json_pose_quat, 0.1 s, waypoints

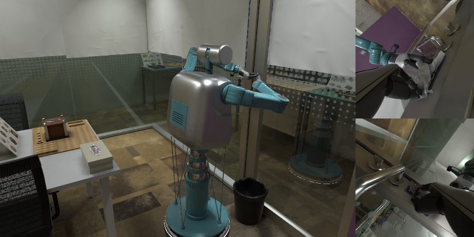R 654 74 1090, 98 7 -18, -7 100 0, 0, tips 33 78 94, 30 109 121, 6 40 64. L 638 136 1170, 94 -34 0, 31 85 42, 0, tips 11 -45 125, 21 -46 124, 4 -52 128. Base. Camera -866 -1213 1517, 48 81 -34, 86 -52 -2
{"right": {"position": [0.654, 0.074, 1.090], "rotation": [0.641, -0.027, 0.767, 0.020], "gripper": 0.000, "thumb": [0.033, 0.078, 0.094], "index": [0.030, 0.109, 0.121], "middle": [0.006, 0.040, 0.064]}, "left": {"position": [0.638, 0.136, 1.170], "rotation": [0.706, 0.269, 0.654, 0.033], "gripper": 0.000, "thumb": [0.011, -0.045, 0.125], "index": [0.021, -0.046, 0.124], "middle": [0.004, -0.052, 0.128]}, "base": [0.000, 0.000, 0.000]}

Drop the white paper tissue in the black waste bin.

{"right": {"position": [0.656, 0.073, 1.078], "rotation": [0.642, -0.023, 0.766, 0.018], "thumb": [0.033, 0.080, 0.094], "index": [0.028, 0.108, 0.122], "middle": [0.006, 0.041, 0.064]}, "left": {"position": [0.639, 0.136, 1.156], "rotation": [0.708, 0.267, 0.653, 0.032], "thumb": [0.016, -0.054, 0.122], "index": [0.020, -0.042, 0.123], "middle": [0.004, -0.044, 0.124]}}
